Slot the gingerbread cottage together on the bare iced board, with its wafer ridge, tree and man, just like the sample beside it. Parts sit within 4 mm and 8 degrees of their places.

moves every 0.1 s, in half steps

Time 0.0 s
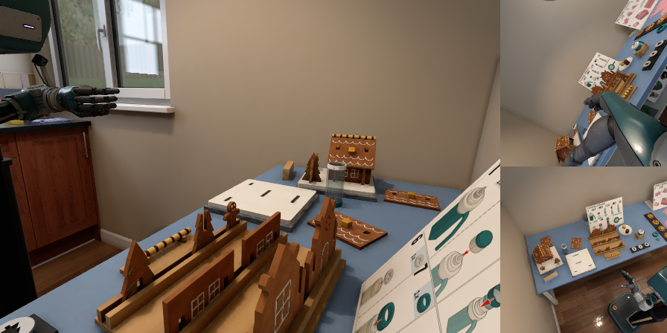C515 R410500442595492531532507405096t515488623i521606624m504606625r487607622l472604602e330525377

R500500502
B501504502
B505513506
B510526512
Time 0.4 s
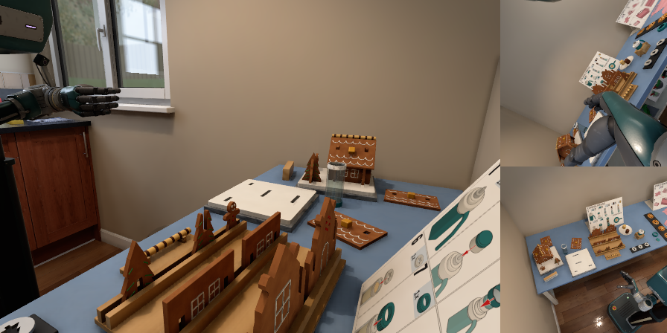C515 R411500445594492532533507406096t515488623i521606624m504606625r487607622l472604602e331525379

B514539517
B517548522
R505502505 B519554524
B520557526
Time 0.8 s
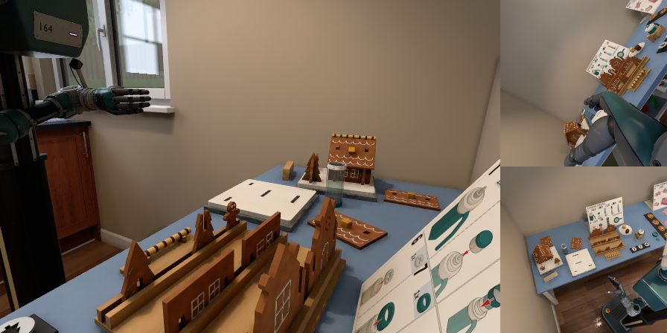C515 R423500468592492539539506408096t515488623i521606624m504606625r487607622l472604602e346525396

B519556525
B518551523
B515543520
B512533515
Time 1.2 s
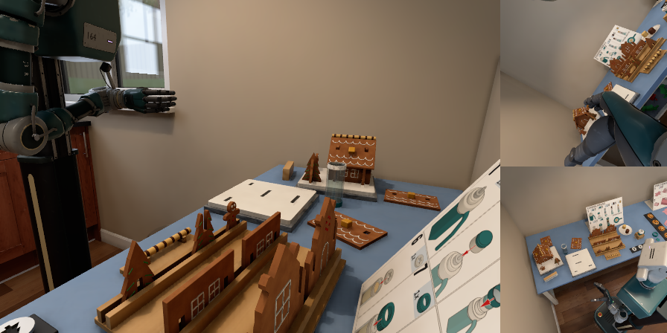C515 R434501492589492545545506411096t515488623i521606624m504606625r487607622l472604602e362525415

B507521510
hold
hold
hold
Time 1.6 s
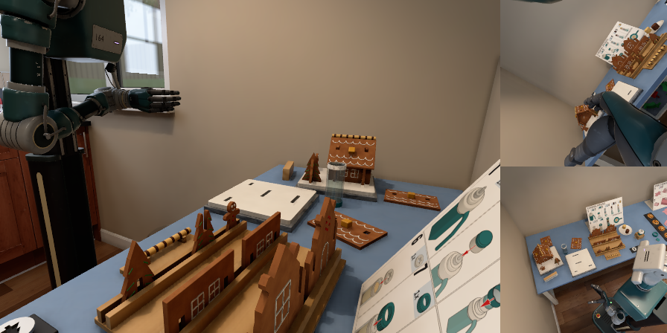C515 R434500495589492546546507412096t515488623i521606624m504606625r487607622l472604602e365525419

hold
hold
hold
hold
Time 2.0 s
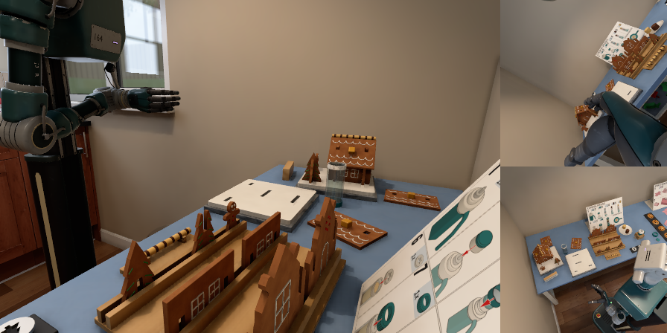C515 R434500495589492546546507412096t515488623i521606624m504606625r487607622l472604602e365525419

hold
hold
hold
Ri501500500r500492501l500499501
Ri502500500m501500500r500462496l502480507
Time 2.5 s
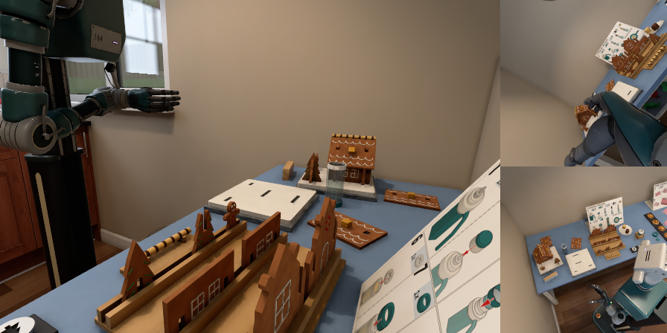C515 R434500495589492546546507412096t515488623i522605624m504606625r487602622l472603603e365525419

Rm502500500r502437471l505448499
Ri502500500m502500500r502445450l507437472
Rr502472451l505457452
Rr501495472
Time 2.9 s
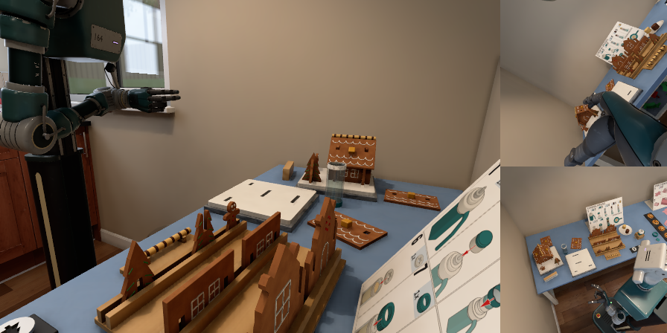C515 R434500495589492546546507412096t515488623i524605624m506606625r489540572l479537571e365525420

Rl500500481
Rr500501497
Rr500500498l501500498 E492501
E470505
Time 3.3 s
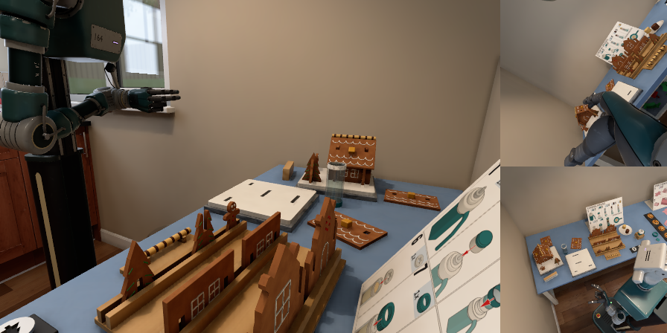C515 R434500495589492546546507412096t515488623i524605624m506606625r490541567l479539561e365525420

E437510
E404515
E378518
E367520
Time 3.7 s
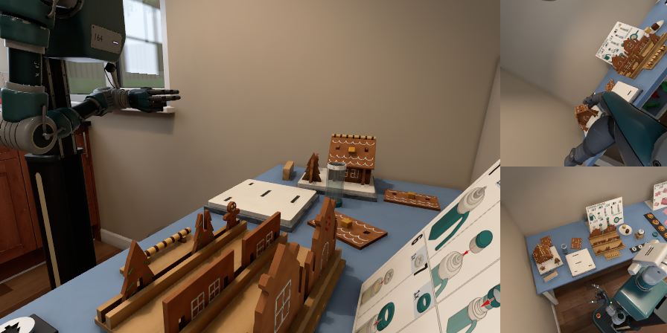C515 R434500495589492546546507412096t515488623i524605624m506606625r490540566l479539560e365525419

E370520
E390517
E421512
hold
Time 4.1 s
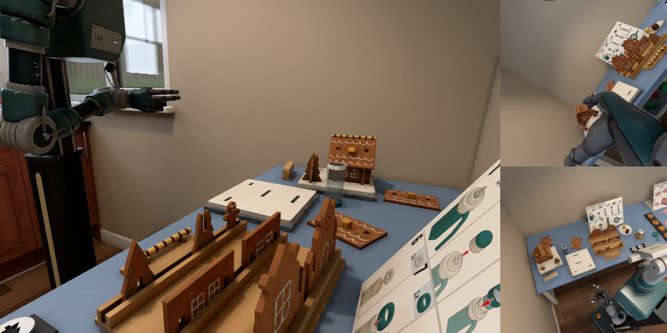C515 R434500495589492546546507412096t515488623i524605624m506606625r490540566l479539560e365525419

hold
hold
hold
hold
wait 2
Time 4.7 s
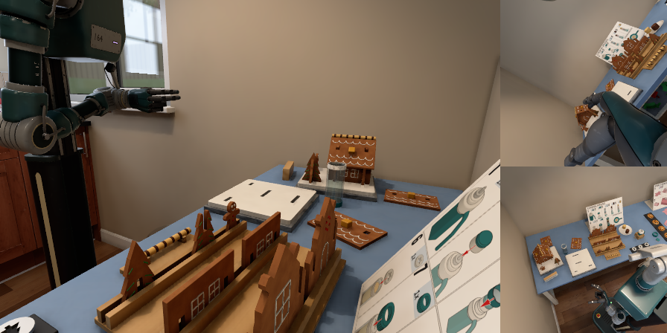C515 R434500495589492546546507412096t515488623i524605624m506606625r490540566l479539560e365525419

R505508507497496500500t500505501i500492501m500495500
R509514509493492497500t500510501i500486501m500489500
R512520511490490497500t500511501i500486501m500488500
R516526513489486495500t500513500i500489500m500488500
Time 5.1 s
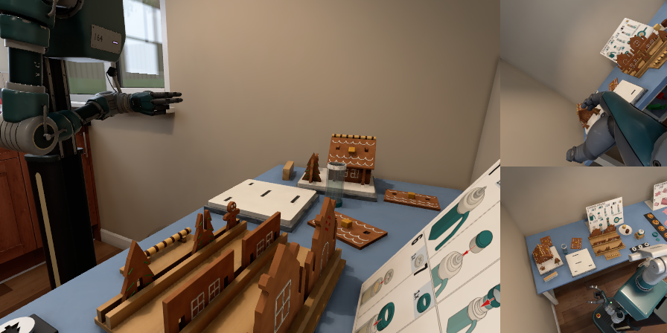C515 R436504497586493551552501414080t515498624i524591626m506595625r490540566l479539560e367525417

R524536517484480494500t500512500i500489500m500488500
R533546519478476493500t500513500i500489500m500488500
R539552514475474493500t500514500i500489500m500488500
R542558507472472495500t500512500i500488500m500488500e557494445
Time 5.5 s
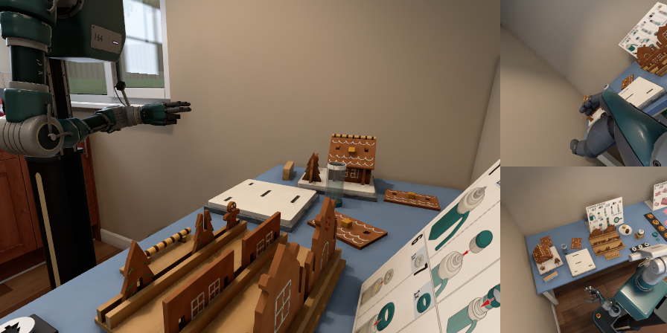C515 R443514501575498567566485426050t515514624i524578626m506581625r490540566l479539560e375525410

R549560497469470497500t500510500i500488500m500488500
R559562483467470499500t500509500i500489500m500488500
R571564462465470503500t500509500i500494500m500493500
R579562442463472507500t500508500i500496500m500495500e564458403
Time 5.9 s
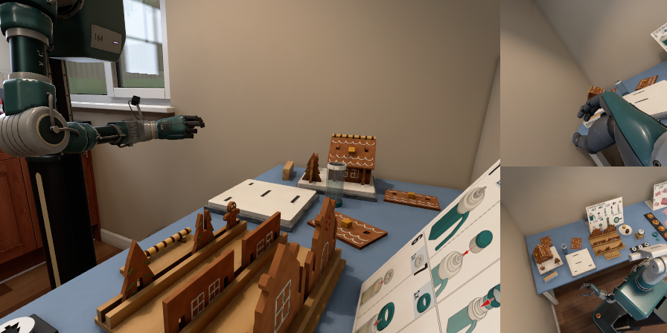C515 R456528496558517580580469448027t515525624i524566626m506568625r490540566l479539560e388521395

R581554421463476509500t500503500m500497500e561448399
R581544406465480510500i500498499e549440399
R575534398471486511500t501508497i499495498m500494498r500500498l500501498e538434407
R570524392474490511500t500502500i500501500m500499500r501500500l500500499
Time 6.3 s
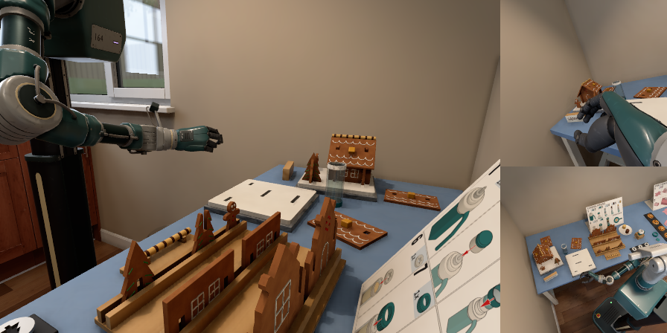C515 R473538475545540580588466467017t516531623i523562624m506563625r490540565l479539559e399509374

R565516388475494513500r501500500
R561512386476496512500r500500501l500500501
R559506382481498511500i500501500
R558502381484500512500t500499500
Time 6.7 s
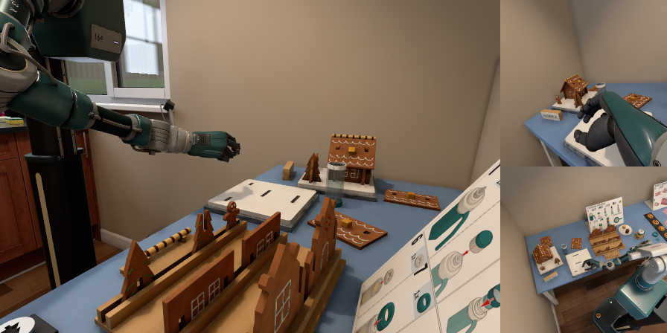C515 R487541450538555574592469475021t515529624i524565625m506565625r490540566l479539560e402494359

R552498380484500512500
R550494379484502512500
R548490378486504512500
R546488377488504511500
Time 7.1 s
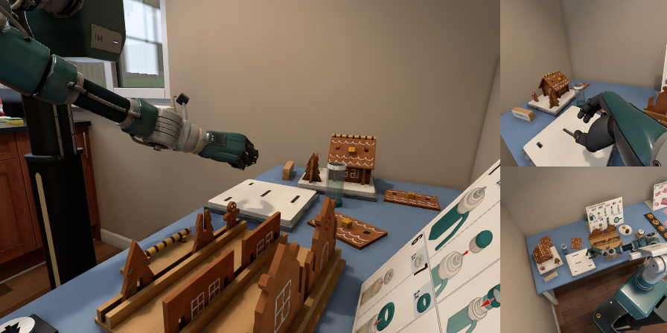C515 R498540423534566567594475477021t515529624i524565625m506565625r490540566l479539560e402480349

R543486377490506510500
R541482378490506510500
R538480377491508511500
R538478377491508511500
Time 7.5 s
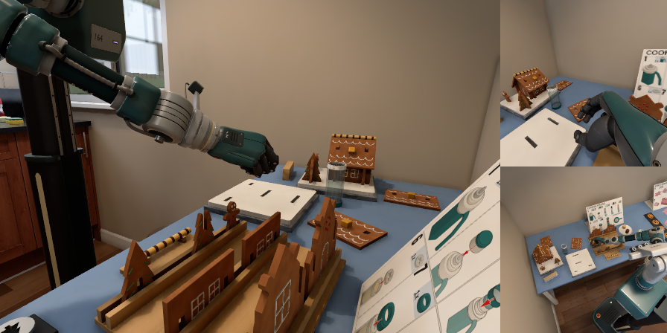C515 R507537395532573561595481474021t515528624i524565625m506565625r490540566l479539560e402468344

R536476377492510510500
R534474375492510510500
R533472377495512511500
R533470377495514511500
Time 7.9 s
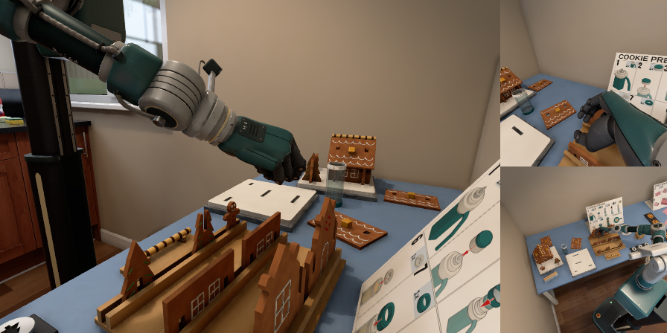C515 R514532367530577556594487467021t515528624i524565625m506565625r490540566l479539560e403461342

R531474378496516512500
R533476384499520513500
R533490408504524512500
R531504436505524511500
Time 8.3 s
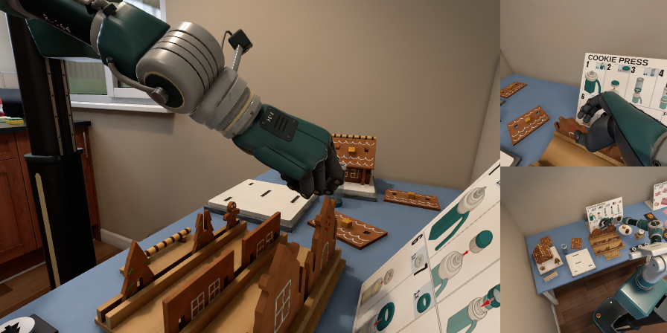C515 R522529344531579552588497453021t515528624i524565625m506565625r490540566l479539560e409458343

R523516474505518507500
R513518501502512503500
R503512508
R500502507500502500500
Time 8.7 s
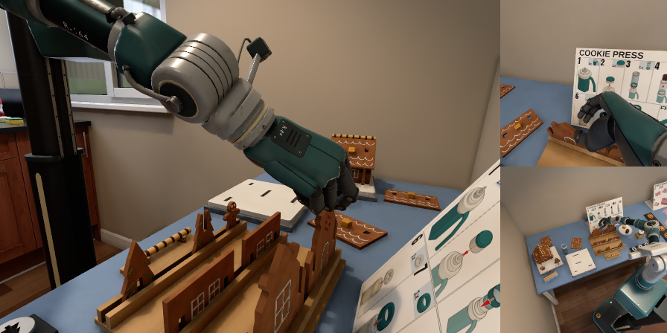C515 R525532342532579552585500447021t515528624i524565625m506565625r490540566l479539560e414459346

hold
hold
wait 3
R496494505
R495494506
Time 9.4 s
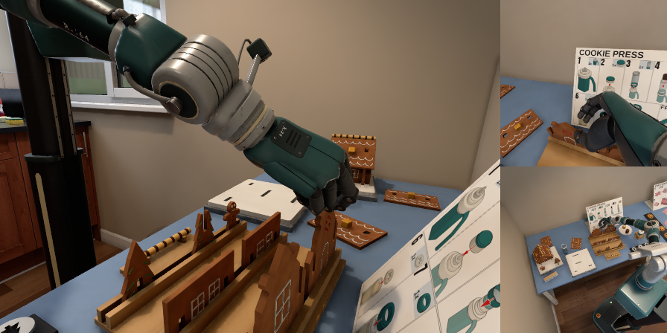C515 R525532343533579552585500447021t515528624i524565625m506565625r490540566l479539560e414459346

hold
R496496505
hold
hold
R506508515
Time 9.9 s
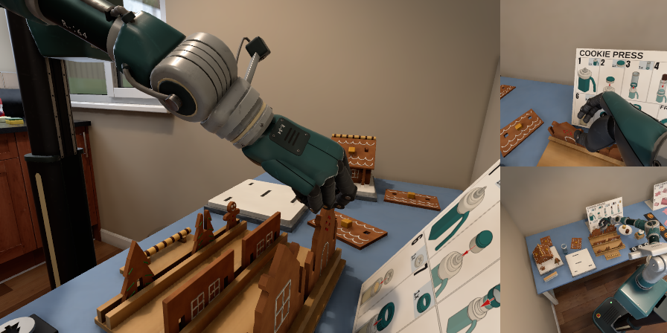C515 R525532343533579552585500447021t515528624i524565625m506565625r490540566l479539560e414459345

R515518528500498500500
R516528533
R514532530
R510532525
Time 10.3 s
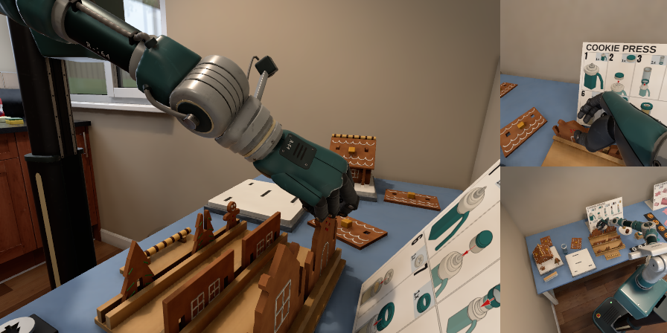C515 R528538348532579552585501447021t515528624i524565625m506565625r490540566l479539560e418463349

R509526523
R504514517
hold
hold
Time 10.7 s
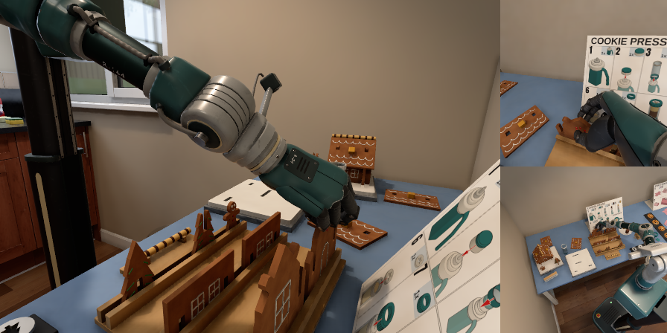C515 R530542351532579552585500447021t515528624i524565625m506565625r490540566l479539560e420466351

hold
hold
hold
Re498520504
Re492530506
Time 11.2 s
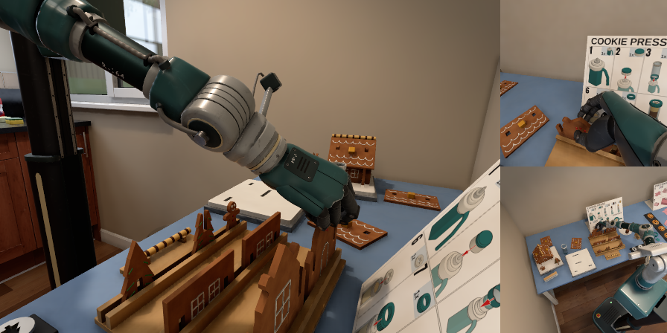C515 R530542351532579552585500447021t515528624i524565625m506565625r490540566l479539560e420467351

Re490532507
R500496503e491530509
Re494530509
R499496506e492530510
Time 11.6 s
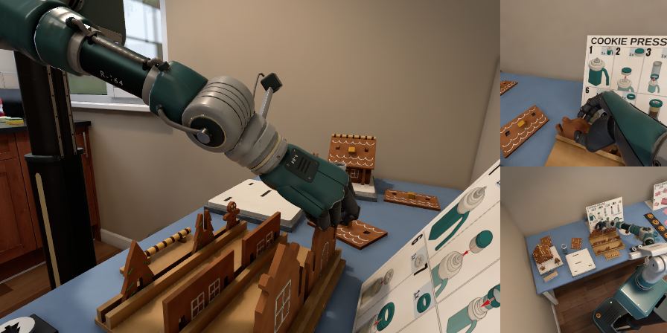C515 R530542351532579552585500447021t515528624i524565625m506565625r490540566l479539560e417473352

Re494532512
Re495532513
hold
hold
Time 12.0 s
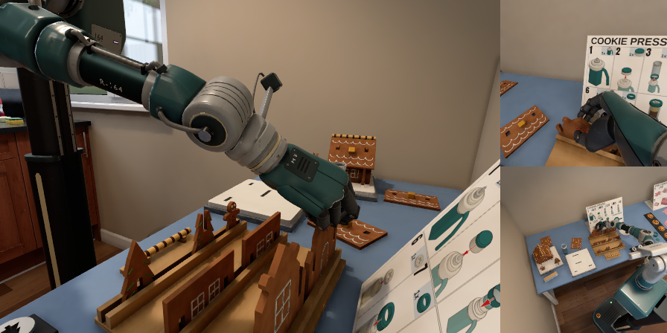C515 R530542351532579552585501447021t515528624i524565625m506565625r490540566l479539560e415478353

hold
Rt500503500i500497500m500497500
Rt500505500i500496500m500495500
Ri500495500m500495500
Rt500504500i500495500m500495500
Rt500504500i500495500m500495500
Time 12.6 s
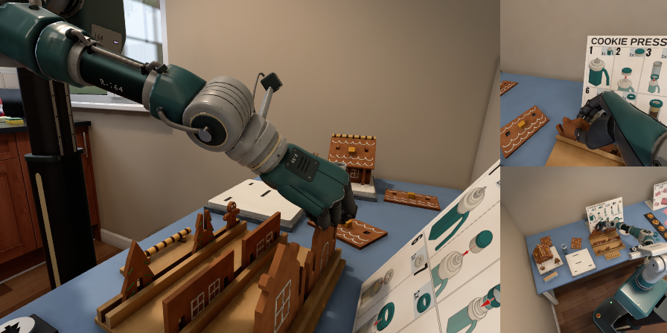C515 R530542351532579552585500447011t515533624i524560625m506559625r490540566l479539560e415478353

Rt500504500i500495500m500495500
Rt500504500i500495500m500495500
Rt500499500i500495500m500500499
Rt500502499i500499500m500498499
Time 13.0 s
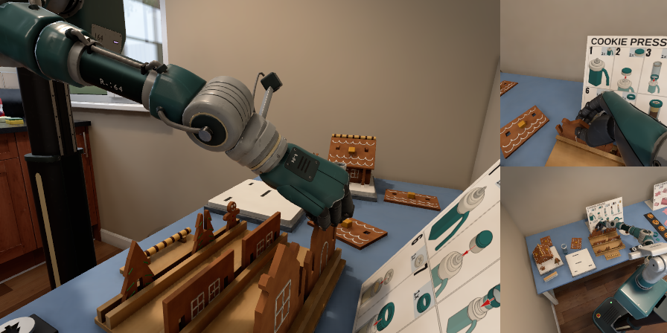C515 R530542351532579552585500447006t515535625i524555626m506556626r490540566l479539560e415478353

Rt501510497i499497499m500496498r500500499l500500499
Rt501518494i498495497m500492497r500500497l501500497
Rt502521492i498492496m500491495
R498492504t502519493m499490495r500500497
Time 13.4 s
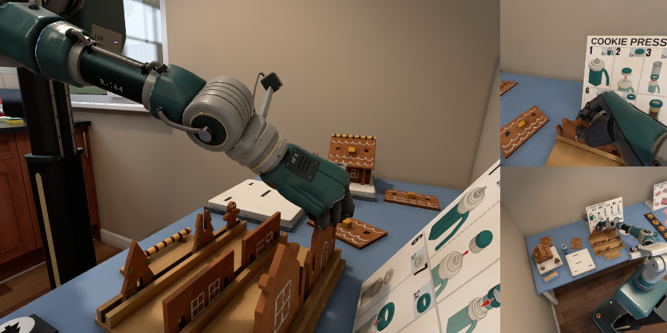C515 R530542351532579552585500447003t515537624i523555625m507555625r490540564l479539557e415478353

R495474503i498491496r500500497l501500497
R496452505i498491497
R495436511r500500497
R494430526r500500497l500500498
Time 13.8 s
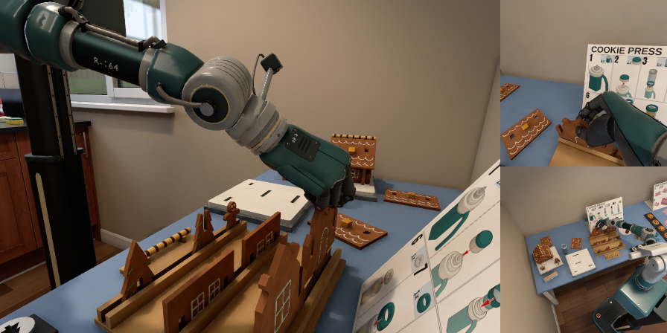C515 R530533352532579552585500447003t515537624i523555625m506555625r490540561l479539555e413473350

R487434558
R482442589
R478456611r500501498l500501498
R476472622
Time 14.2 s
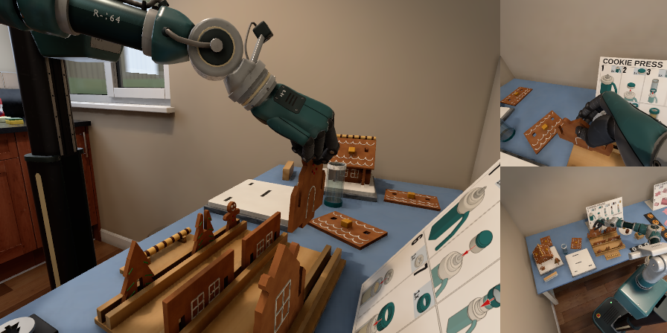C515 R526521368532579552585500447003t515537624i523555625m506554625r490540558l479540553e408466345

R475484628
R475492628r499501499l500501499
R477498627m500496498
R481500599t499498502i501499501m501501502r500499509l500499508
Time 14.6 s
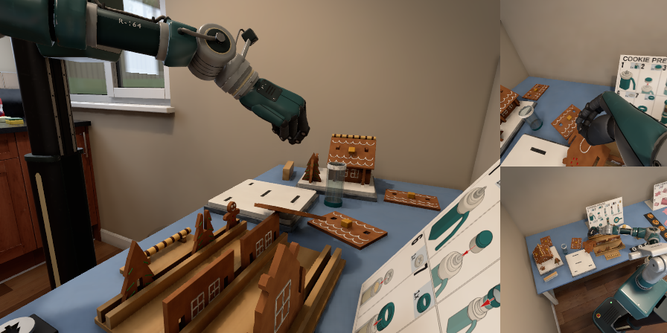C515 R521519395532579552585500447000t516544622i523552624m506549623r490541557l478541551e409472348

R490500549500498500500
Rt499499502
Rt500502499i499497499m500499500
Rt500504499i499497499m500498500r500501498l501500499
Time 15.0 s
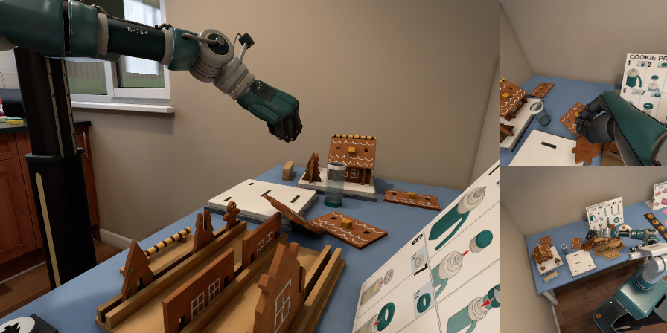C515 R520519401532579552585500448000t515541624i524551626m506551625r490540566l478539559e410474349

Ri499497499m500498499r500500497l500500497
R498500504r500500498l500500498
R487510506489496498500t500500499i500501500m500501500l500500499
R474522511475492493500t500493500i501508500m500509500r500500501l500500501
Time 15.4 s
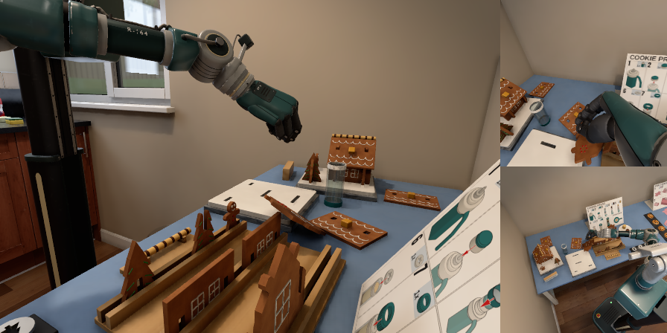C515 R520520401532580550586498449000t516542624i524551626m507550625r490540563l478540557e410474349

R464534515462488485500t499486501i501512501m500513501r500500502l500500502
R459544519452484480500t499486500i500512499m500515500
R462550519449482477500t500491500i499510500r500500502
R464550518449482472500
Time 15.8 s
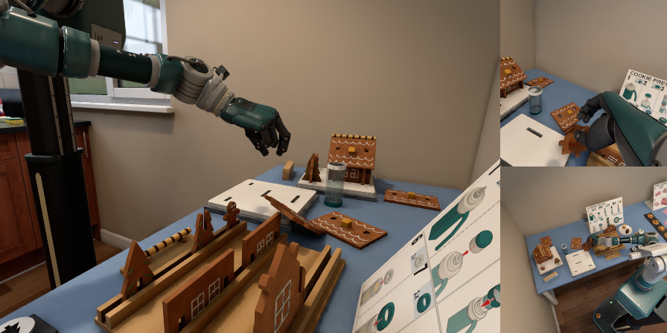C515 R512530403539588526588472463021t515528624i524564625m507565625r490540565l478539559e405480350

R467552516451482469500
R472552515453482465500t500499500e466548521
R475554513456482462500e467550526
R478554513460482460500e466552531
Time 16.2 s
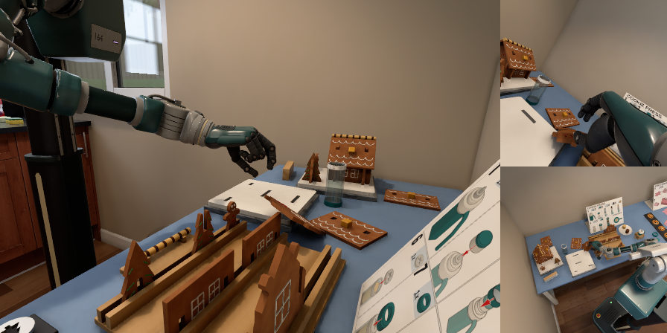C515 R507541404559581502580441489025t515527624i523567626m507567625r490540566l478540559e398491355

R484560512463484458500e480548534
R491564509467484457500e500544539
R503556508473484462500
R513538505481486469500
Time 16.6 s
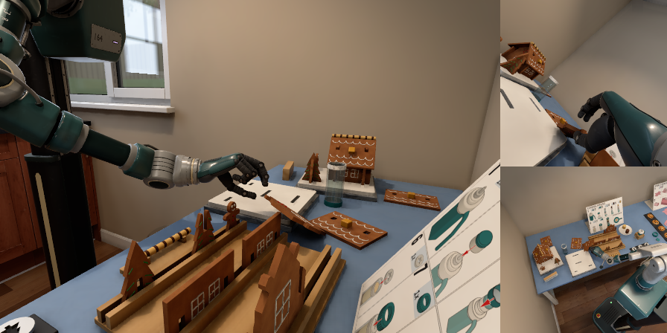C515 R506553406580559493560421514025t515527624i523567626m507567625r490540566l478540559e396500363

R513520505489492481500
R507508503494496492500
hold
hold
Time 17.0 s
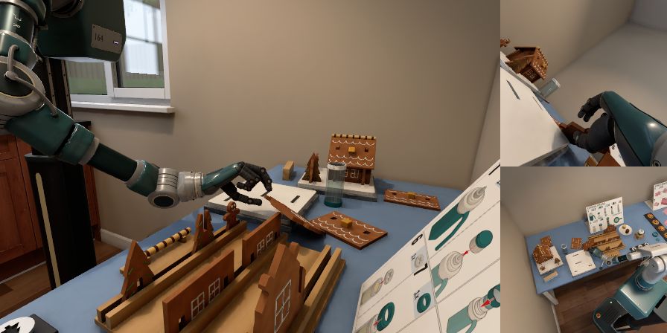C515 R508556406586551493552417521025t515527624i523567626m507567625r490540566l478540559e399502366

hold
R500498503
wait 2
R500500500
hold
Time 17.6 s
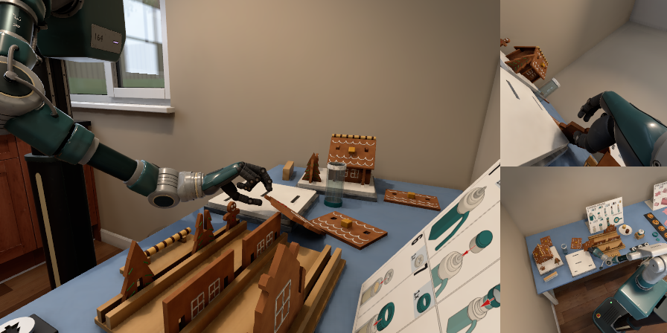C515 R509556406585552493552417520025t515527624i523567626m507567625r490540566l478540559e399502366

hold
hold
R502500503
R506502501
R508502501
